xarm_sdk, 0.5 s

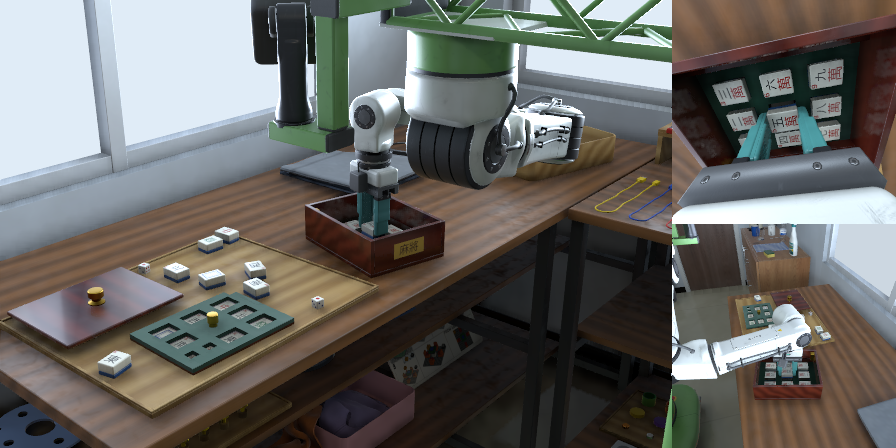R 697 -288 50, 0 0 -100, -96 27 0, 39. Base. Camera -253 926 675, 60 -70 -38, -76 -65 -1
arm.set_servo_cartesian([696.7, -287.9, 49.9, 180.0, -0.1, -105.5])
arm.set_gripper_position(352)
base.move(0.0, 0.0, 0.0)

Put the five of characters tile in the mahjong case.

arm.set_servo_cartesian([696.9, -288.1, 34.1, 180.1, -0.1, -105.5])
arm.set_gripper_position(253)
